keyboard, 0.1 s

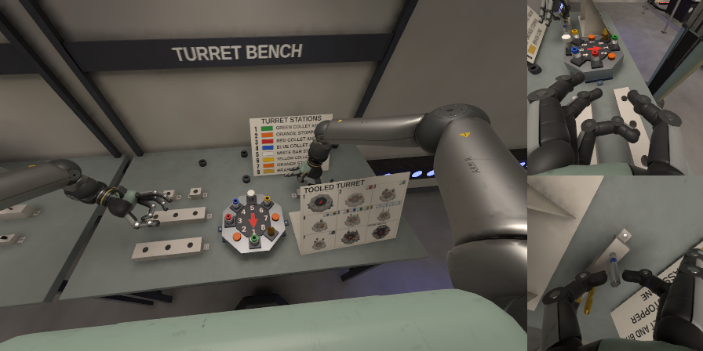R 197 658 496, -4 100 4, -78 -6 63, 19, tips 0 -20 129, 23 99 133, 0 17 130, -23 100 132. L -360 555 284, 87 47 -15, -18 1 -98, 36, tips 0 28 145, 23 -51 147, 0 -26 146, -23 22 97. Base. Head -5 50. Camera 752, 0 77 64, 100 0 0

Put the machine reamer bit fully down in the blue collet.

R> f1 z3 ring 0 2 -3 L> x1
